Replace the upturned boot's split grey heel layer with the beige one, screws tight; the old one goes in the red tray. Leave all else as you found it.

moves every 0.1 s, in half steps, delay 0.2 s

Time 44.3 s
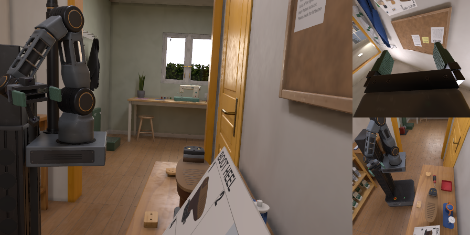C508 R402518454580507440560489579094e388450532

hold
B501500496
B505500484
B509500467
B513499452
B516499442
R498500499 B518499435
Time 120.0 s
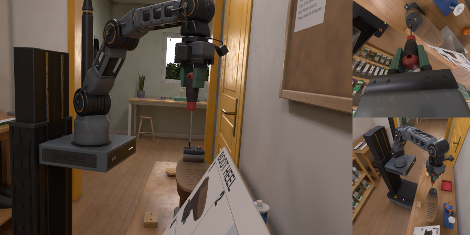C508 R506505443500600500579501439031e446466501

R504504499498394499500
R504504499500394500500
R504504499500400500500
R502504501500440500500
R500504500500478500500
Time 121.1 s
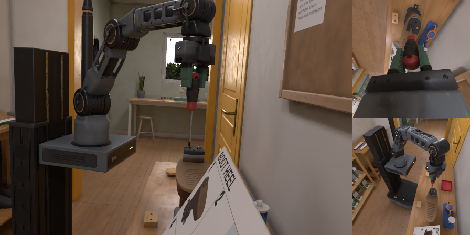C508 R507505443499600500587501549031e447466501

R499500498500600500500
R498500499500604500500
R498500499501604498500
R498498499501602498500
R498500499500602500500
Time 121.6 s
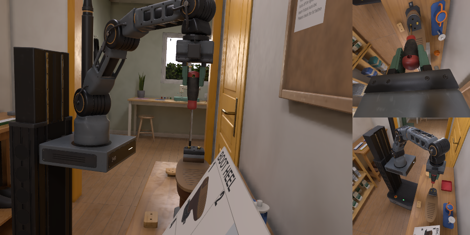C508 R507504443500600500597500478031e447466501

R498500501500604500500
R498498501500604500500
R498498501501602498500
R499500502501604498500
R499500502502604499500
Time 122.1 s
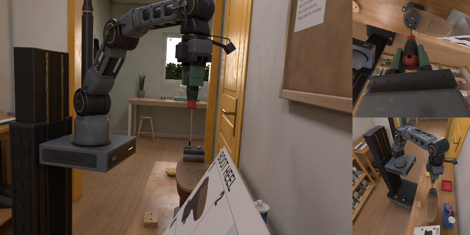C508 R506504443500600500534500406031e446466501

R499500502502604501500
R499500502500602500500
R501498502500604500500
R501498502501602498500
R500500500501604498500
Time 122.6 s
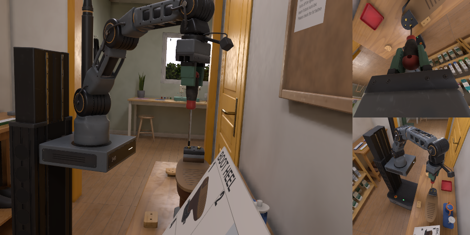C508 R506504444500600500439500421031e446465502

R499500502500604500500
R501498502500604500500
R502500501501604498500
R502500501501604498500
R502498501500604500500
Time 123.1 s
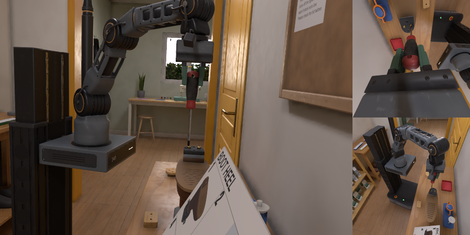C508 R506504444500600500400500508031e446465502

R502498501500602500500
R502502499501596498500
R501506498501560498500
R500512500500514500500
R499508502499458502500
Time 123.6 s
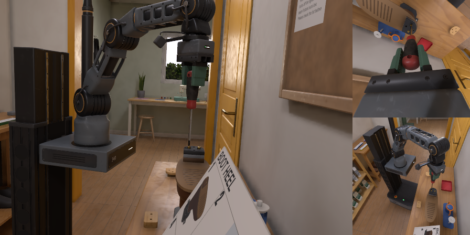C508 R507504444500600500451500587031e446465502

R498504501499414502500
R498504499499398502500
R496504499499394502500
R499504498499392502500
R499504498499392502500
